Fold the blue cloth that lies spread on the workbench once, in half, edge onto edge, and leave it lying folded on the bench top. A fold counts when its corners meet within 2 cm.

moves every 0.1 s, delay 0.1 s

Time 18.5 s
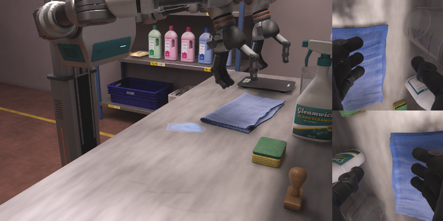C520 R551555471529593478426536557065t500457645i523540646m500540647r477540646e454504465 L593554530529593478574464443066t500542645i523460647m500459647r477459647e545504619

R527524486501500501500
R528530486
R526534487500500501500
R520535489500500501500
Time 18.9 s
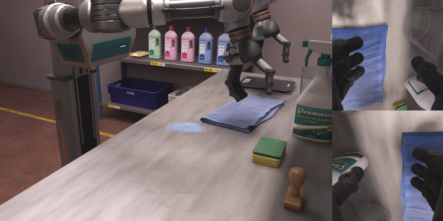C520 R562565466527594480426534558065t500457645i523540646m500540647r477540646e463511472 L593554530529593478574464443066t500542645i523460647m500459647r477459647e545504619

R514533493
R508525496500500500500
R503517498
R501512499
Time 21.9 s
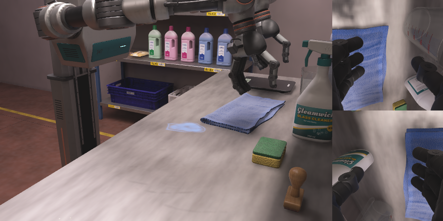C520 R562556466526595480425533558066t500457645i523541647m500541647r477541647e465508474 L593554530529593478574464443066t500542645i523460647m500459647r477459647e545504619

R499496501
hold
hold
hold
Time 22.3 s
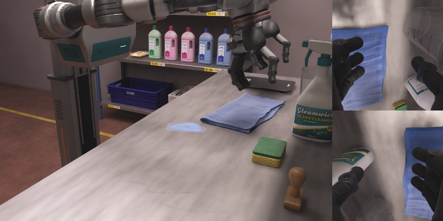C520 R562555466525595480425532558066t500457645i523541647m500541647r477541647e464506474 L593554530529593478574464443066t500542645i523460647m500459647r477459647e545504619

hold
hold
hold
hold
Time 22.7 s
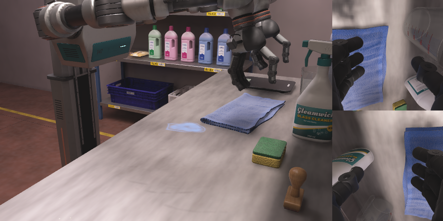C520 R562555466525595480425532558066t500457645i523541647m500541647r477541647e464506474 L593554530529593478574464443066t500542645i523460647m500459647r477459647e545504619

hold
hold
hold
hold
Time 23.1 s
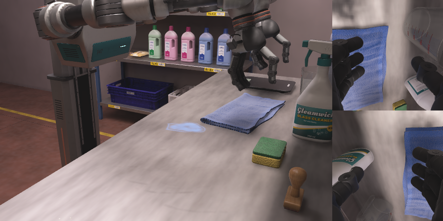C520 R562555466525595480425532558066t500457645i523541647m500541647r477541647e464506474 L593554530529593478574464443066t500542645i523460647m500459647r477459647e545504619

done
